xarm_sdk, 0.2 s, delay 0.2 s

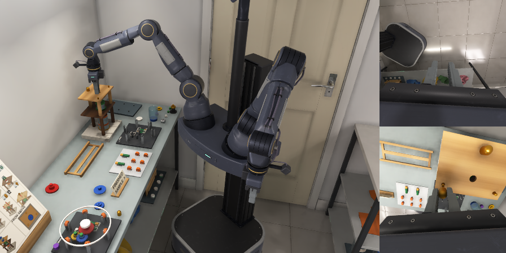R 382 -597 314, 0 0 -100, -59 -81 0, 17. L 320 440 326, 0 0 -100, 86 50 0, 22. Base. Camera 1022 936 1165, -53 -64 -56, -77 63 2
right.set_servo_cartesian([382.1, -597.1, 314.2, -179.9, -0.2, -35.9])
right.set_gripper_position(130)
left.set_servo_cartesian([320.5, 439.8, 325.7, -179.9, -0.3, 120.2])
left.set_gripper_position(166)
base.move(0.0, 0.0, 0.0)

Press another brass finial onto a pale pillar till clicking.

right.set_servo_cartesian([381.1, -597.8, 288.8, -180.4, -0.3, -35.9])
right.set_gripper_position(0)
left.set_servo_cartesian([320.5, 439.6, 325.7, -179.9, -0.3, 120.2])
